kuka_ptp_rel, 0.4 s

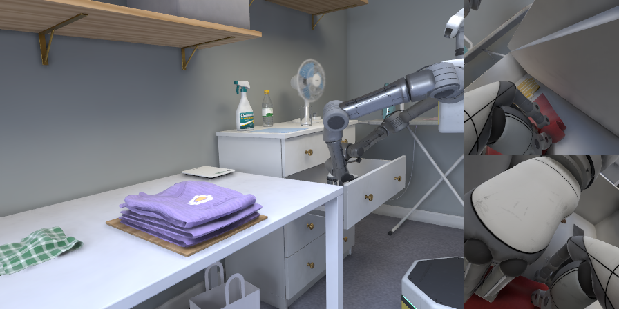R joints 57 29 -83 86 61 -43 -6, 630 -14 25, 0 -19 -98, 23 96 -18, 0, tips 18 45 132, 26 59 135, 5 60 136, -11 53 131. L joints 73 31 -126 85 28 21 29, 533 -11 24, -4 -22 -97, 22 95 -23, 0, tips 18 -48 132, 27 -61 136, 4 -57 135, -12 -52 132. Torso joints 616. Base. Camera -143 1675 539, 66 -73 -16, -75 -66 -5

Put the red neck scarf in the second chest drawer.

R: PTP_REL {A1 0.10, A2 -0.33, A3 0.01, A4 -0.15, A5 -0.12, A6 -0.12, A7 0.23}
R: SET_thumb({thumb_x -5.0, thumb_y -35.0, thumb_z 18.0})
R: SET_index({index_x 4.1, index_y 25.5, index_z 10.0})
R: SET_middle({middle_x 0.8, middle_y 18.0, middle_z 5.1})
R: SET_ring({ring_x 0.0, ring_y 11.9, ring_z 0.9})
L: PTP_REL {A1 -0.02, A2 0.18, A3 -0.13, A4 -0.10, A5 -0.07, A6 0.27, A7 -0.04}
L: SET_thumb({thumb_x -6.1, thumb_y 36.2, thumb_z 17.4})
L: SET_index({index_x 4.2, index_y -26.0, index_z 9.3})
L: SET_middle({middle_x 0.5, middle_y -19.1, middle_z 5.9})
L: SET_ring({ring_x 0.0, ring_y -11.0, ring_z 0.6})
